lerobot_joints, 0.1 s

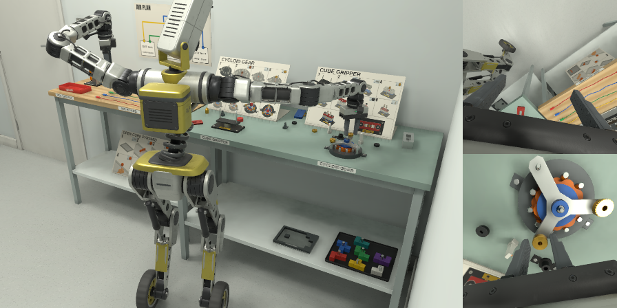R joints 62 87 -66 50 -89 87 116, 303 -706 71, 0 0 -100, -45 89 0, 34. L joints 22 121 -1 107 -55 102 -51, 285 425 317, 0 0 -100, 91 41 0, 110. Torso joints 402. Base. Camera -1472 -601 778, 88 22 -43, 24 -97 0
{"right_j1.pos": 62.5, "right_j2.pos": 86.8, "right_j3.pos": -65.8, "right_j4.pos": 50.5, "right_j5.pos": -88.9, "right_j6.pos": 86.5, "right_j7.pos": 116.4, "right_grip.pos": 31, "left_j1.pos": 22.4, "left_j2.pos": 121.2, "left_j3.pos": -1.3, "left_j4.pos": 107.0, "left_j5.pos": -54.9, "left_j6.pos": 101.9, "left_j7.pos": -51.5, "left_grip.pos": 100, "t1.pos": 401.7, "forward.pos": 0.0, "left.pos": 0.0, "turn_left.pos": 0.0}

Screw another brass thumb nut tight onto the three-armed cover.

{"right_j1.pos": 61.8, "right_j2.pos": 86.8, "right_j3.pos": -64.8, "right_j4.pos": 50.4, "right_j5.pos": -89.2, "right_j6.pos": 86.8, "right_j7.pos": 86.9, "right_grip.pos": 31, "left_j1.pos": 22.4, "left_j2.pos": 121.2, "left_j3.pos": -1.3, "left_j4.pos": 107.0, "left_j5.pos": -54.9, "left_j6.pos": 101.9, "left_j7.pos": -51.4, "left_grip.pos": 100, "t1.pos": 401.7, "forward.pos": 0.0, "left.pos": 0.0, "turn_left.pos": 0.0}
